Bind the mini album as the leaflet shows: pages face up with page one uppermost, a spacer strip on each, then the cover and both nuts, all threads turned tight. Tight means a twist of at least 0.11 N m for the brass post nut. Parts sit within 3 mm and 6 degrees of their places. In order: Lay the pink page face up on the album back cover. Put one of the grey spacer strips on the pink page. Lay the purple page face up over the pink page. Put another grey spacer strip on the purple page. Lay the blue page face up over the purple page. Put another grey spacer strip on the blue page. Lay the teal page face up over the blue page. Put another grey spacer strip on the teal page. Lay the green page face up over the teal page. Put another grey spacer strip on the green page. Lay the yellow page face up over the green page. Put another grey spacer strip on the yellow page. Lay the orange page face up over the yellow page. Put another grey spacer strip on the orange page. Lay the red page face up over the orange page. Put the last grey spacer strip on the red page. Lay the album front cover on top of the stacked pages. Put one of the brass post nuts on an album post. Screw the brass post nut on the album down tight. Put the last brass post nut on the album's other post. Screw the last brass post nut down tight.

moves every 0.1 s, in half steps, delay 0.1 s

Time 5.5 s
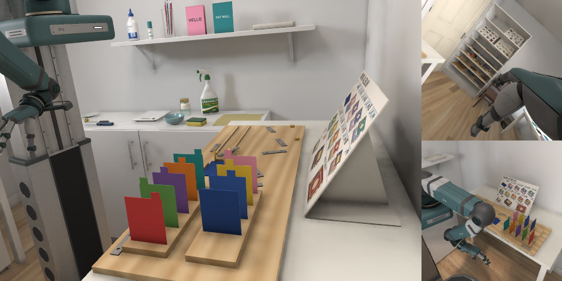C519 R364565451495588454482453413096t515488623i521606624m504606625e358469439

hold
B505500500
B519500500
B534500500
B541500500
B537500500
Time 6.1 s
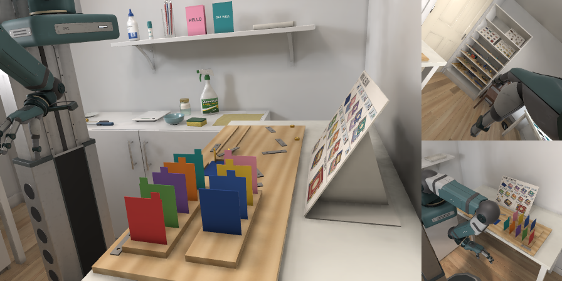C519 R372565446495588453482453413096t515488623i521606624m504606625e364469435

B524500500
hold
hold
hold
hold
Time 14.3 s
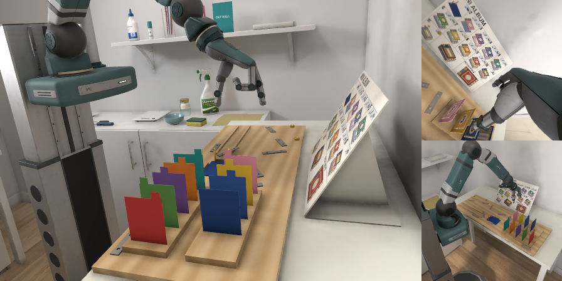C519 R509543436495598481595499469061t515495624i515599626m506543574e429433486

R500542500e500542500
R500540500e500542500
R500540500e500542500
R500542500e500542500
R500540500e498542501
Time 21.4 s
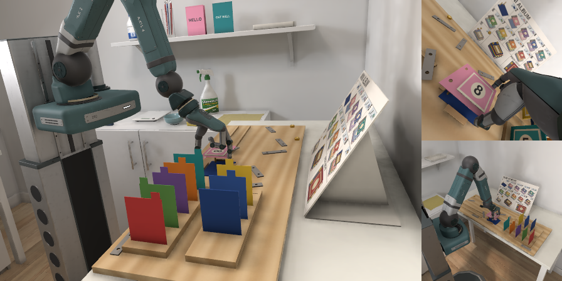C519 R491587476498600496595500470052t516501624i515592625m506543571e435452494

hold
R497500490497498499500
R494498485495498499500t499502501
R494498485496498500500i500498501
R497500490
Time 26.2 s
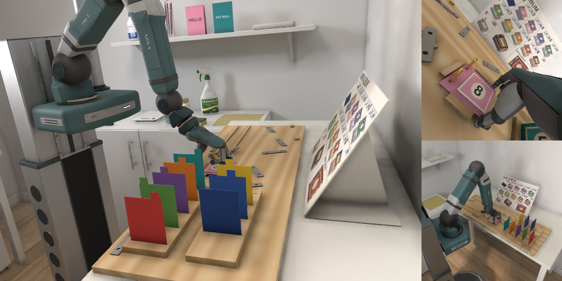C519 R491599473499600493596499471053t515500624i515592625m506543572e444461489

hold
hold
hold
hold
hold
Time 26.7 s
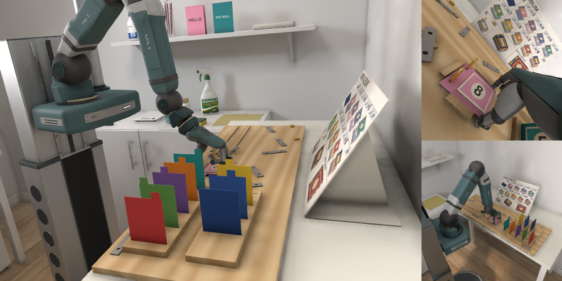C519 R491599473499600493596499471053t515500624i515592625m506543572e444461489

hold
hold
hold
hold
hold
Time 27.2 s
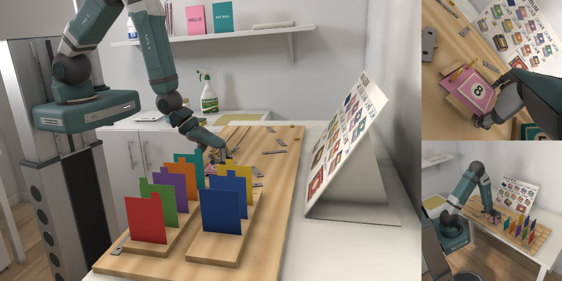C519 R491599473499600493596499471053t515500624i515592625m506543572e444461489

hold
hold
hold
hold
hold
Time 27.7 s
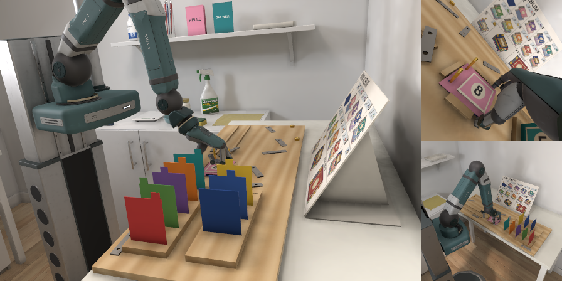C519 R491599473499600493596499471053t515500624i515592625m506543572e444461489

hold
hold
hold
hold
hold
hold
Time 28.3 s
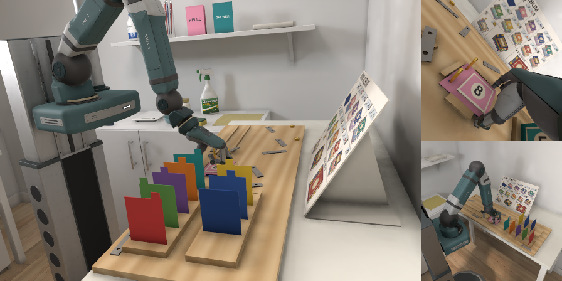C519 R491599473499600493596499471053t515500624i515592625m506543572e444461489

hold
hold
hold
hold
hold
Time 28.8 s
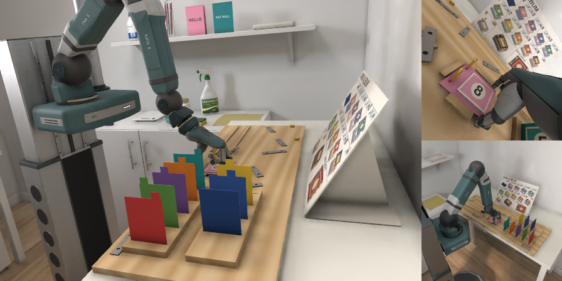C519 R491599473499600493596499471053t515500624i515592625m506543572e444461489

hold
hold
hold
Rt501501500i500499500
Rt500499500i500499500
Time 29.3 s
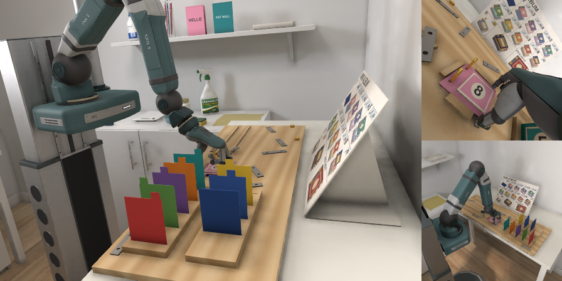C519 R491599473499600493596499471053t515500624i515592625m506543572e444461489

Rt500498500i500502500
Rt500496500i500504500
hold
hold
hold
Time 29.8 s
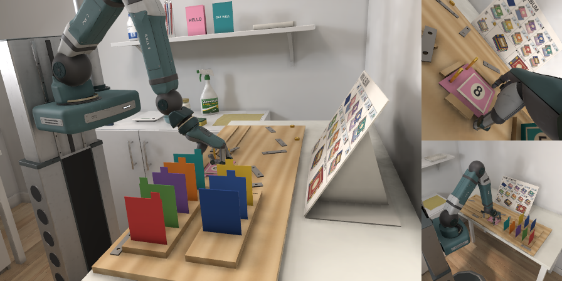C519 R491599473499600493596499471059t515496624i515596625m506543572e444461489

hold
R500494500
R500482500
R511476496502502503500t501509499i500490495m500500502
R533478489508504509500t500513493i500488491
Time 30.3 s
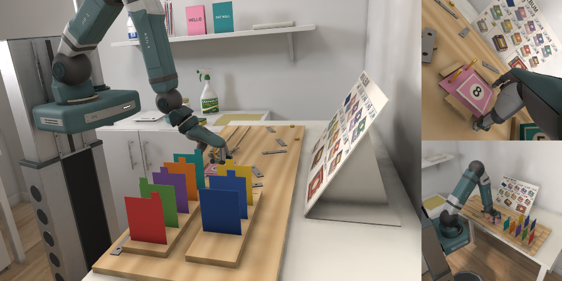C519 R491597473499600493596499471059t515495624i515596625m506543572e443459490

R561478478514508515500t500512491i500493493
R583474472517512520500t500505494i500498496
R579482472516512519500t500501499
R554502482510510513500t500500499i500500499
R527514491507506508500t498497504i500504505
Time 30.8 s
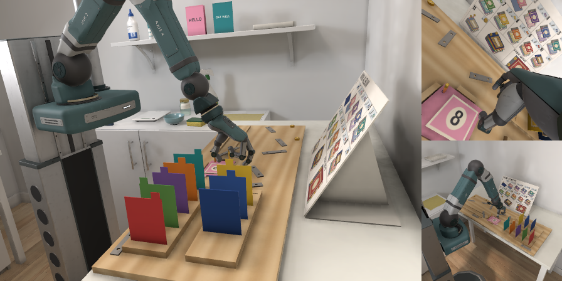C519 R507592467484599505592516464039t515509617i515584617m506543574e444461489

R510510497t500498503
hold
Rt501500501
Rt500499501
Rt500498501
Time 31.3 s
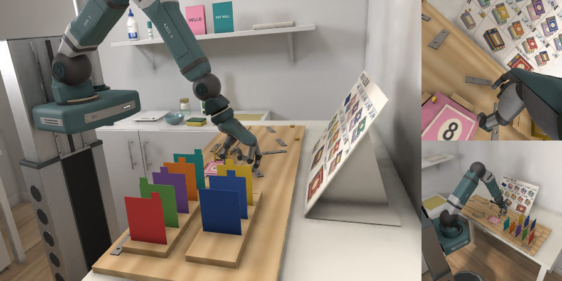C519 R509593467482598507591519462043t515507620i515588622m506543574e446463489

hold
hold
R500514500
R503528501
R517526501500498500500
R533512504499496498500
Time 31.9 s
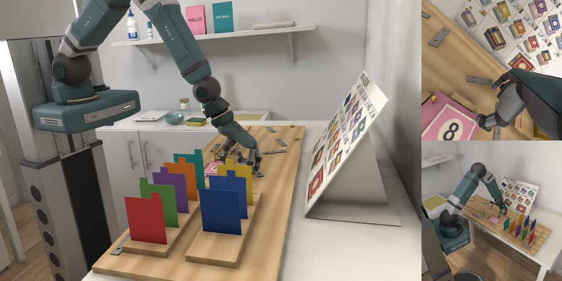C519 R509596467482598507591519463045t515506621i515588622m506543574e447464488

R538504510500494500500
R540502513500494500500
R539502519500494500500
R535502523500492500500i501503501
R528502528500492500500
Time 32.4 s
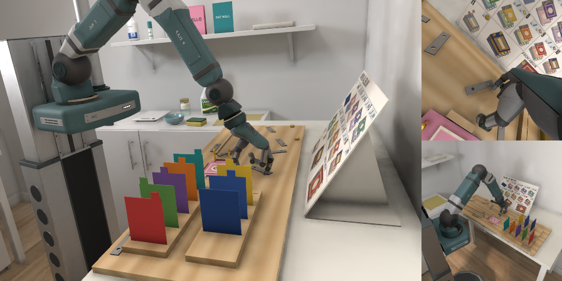C519 R518598469483598506592519467044t515506621i515586622m506543574e451469489

R523500526500494500500
R513494518501498497500i500503500
R508486509500502496500
R506486506501504490500i500500499
R507494508501506486500i500499500
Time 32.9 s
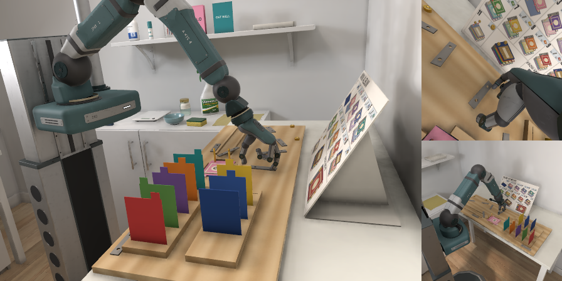C519 R523596474484599505594517470046t515506621i515590622m506543574e452469492

R509500511500508484500t499500500
R509500511502508485500i500499500
R508502509502506487500t499500500
R507504508500504488500
R505504504500502493500
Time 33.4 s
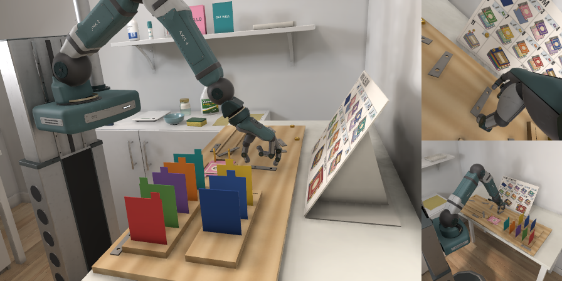C519 R526596476497600507593505464045t514506621i515588622m506543574e452468493

R501502502
hold
hold
hold
R500504500502502499500
R500508500503506498500
